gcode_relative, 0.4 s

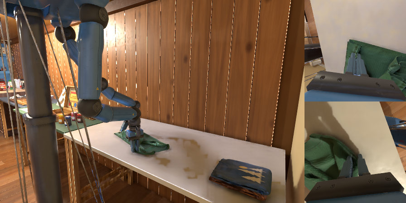R 323 -140 18, 0 0 -100, -98 20 0, 19. L 419 166 32, -55 5 -83, 83 -7 -55, 5. Base. Camera -226 -932 482, 64 74 -17, 76 -65 0

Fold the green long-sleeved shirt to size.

T1 G91 G1 X5.0 Y-0.7 Z0.1 A0.0 B0.0 C0.0 S8.4
T2 G91 G1 X0.0 Y0.0 Z0.0 A0.0 B0.0 C0.0 S3.0
